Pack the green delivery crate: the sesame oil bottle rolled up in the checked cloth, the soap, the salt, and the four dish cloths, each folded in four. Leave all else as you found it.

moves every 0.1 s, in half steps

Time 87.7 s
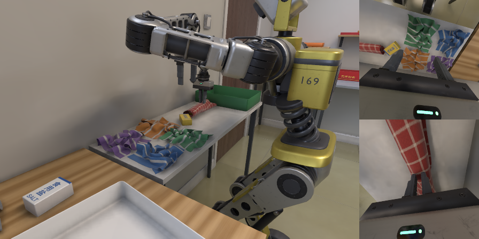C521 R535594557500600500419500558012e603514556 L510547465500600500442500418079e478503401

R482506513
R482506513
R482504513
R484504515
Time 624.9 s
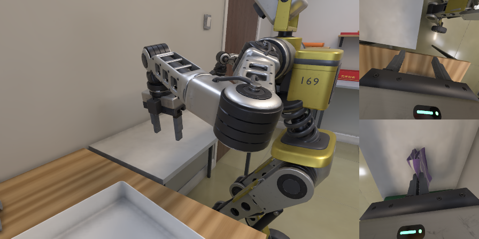C521 R550584547485599506409484537003e629538554 L494570392510598514579501439069e527531325

R491454514504508507500
R495456515504508507500
R500456521504508507500
R507454526502508506500
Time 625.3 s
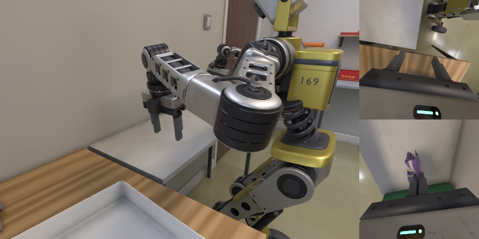C521 R548573551479597510412477542003e629535555 L494570392510598514579501439069e527531325

R512452532502510506500
R518454538502510506500
R522456542502510506500
R523464544504510504500
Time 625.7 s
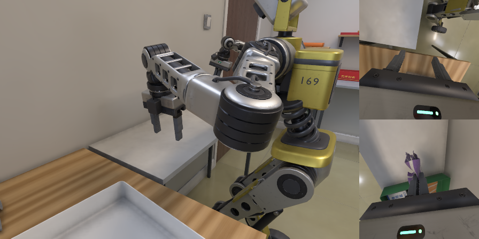C521 R552563559476596514417473548003e634531555 L494570392510598514579501439069e527531325

R523472541503510503500
R525482540503508503500
R525490540503506503500
R525494540503504503500
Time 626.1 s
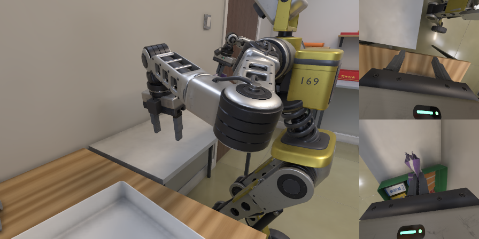C521 R557558567475595517420470552003e639528554 L494570392510598514579501439069e527531325

R526496541501504504500
R527496540500504503500
R529498541501504501500
R529498544
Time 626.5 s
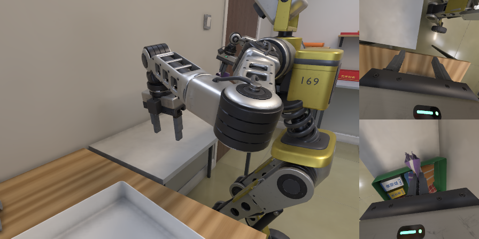C521 R563558576474595518422468554003e645526552 L494570392510598514579501439069e527531325

R530498543501504501500
R525498534
R518500524
R509500513
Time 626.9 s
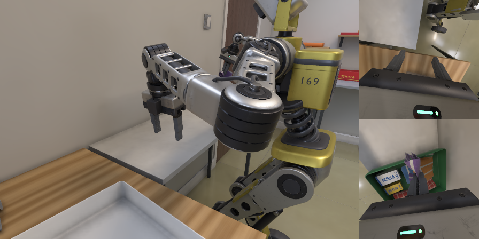C521 R568557583473594519423467555003e649525551 L494570392510598514579501439069e527531325

R504500504
hold
hold
hold
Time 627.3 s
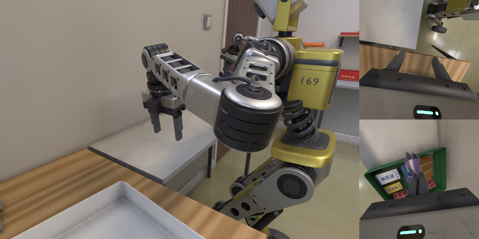C521 R569557584473594519423467555003e649524550 L494570392510598514579501439069e527531325

hold
hold
R508500509501500501500
R517502519
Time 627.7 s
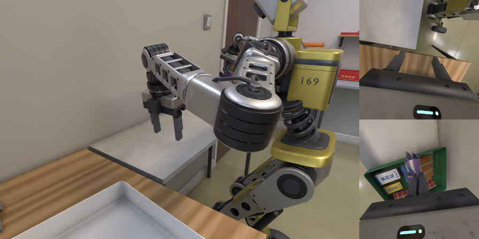C521 R569557584473594519423467555003e650524550 L494570392510598514579501439069e527531325

R528506529503500503500
R533510535
R534514532503500503500
R531516526502500506500
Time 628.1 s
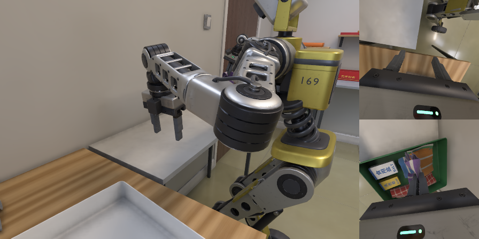C521 R576559591472594521424465554003e655522548 L494570392510598514579501439069e527531325

R525520516
R519524510504500504500
R514530504504500504500
R514536501504500504500
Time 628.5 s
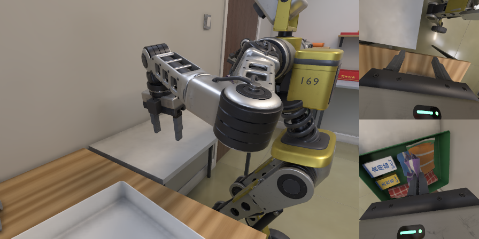C521 R580565594468592523425461553003e660518544 L494570392510598514579501439069e527531325

R513540497504500504500
R513538494502500506500
R513530491502500506500
R513526491504500504500
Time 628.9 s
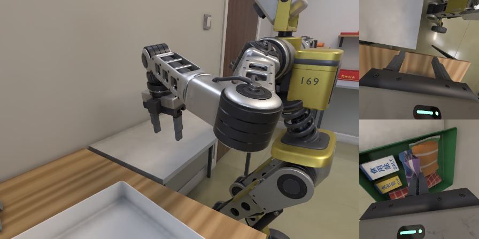C521 R583572593465590525426457552003e664515541 L494570392510598514579501439069e527531325

R513522488504500504500
R516520488502500506500
R516520488504500507500
R518520487
